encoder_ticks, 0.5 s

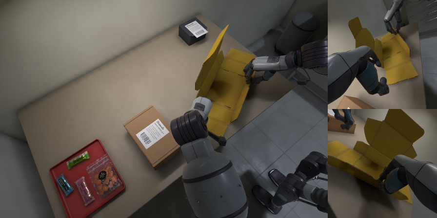R joints 58 26 -56 125 16 -85 43, 591 66 77, 10 4 -99, 91 39 11, 0, tips 22 47 152, 31 64 155, 6 66 153. L joints 27 55 2 111 86 -73 -40, 588 386 95, 4 -9 -100, -56 83 -10, 27, tips 24 -25 134, 25 -91 135, 9 -54 93. Torso joints 469. Base. Camera 419 661 776, 39 -24 -89, -60 -80 -4
2708,2339,1412,3465,2230,1077,2542,0,22,47,152,31,64,155,6,66,153,2352,2675,2073,3308,3023,1216,1596,27,24,-25,134,25,-91,135,9,-54,93,469,0,0,2048

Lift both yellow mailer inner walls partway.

2719,2404,1424,3459,2334,1170,2451,0,24,70,144,28,47,147,6,60,150,2190,2655,2148,3451,2949,1287,1694,27,24,-24,134,24,-91,135,9,-54,94,469,0,0,2048
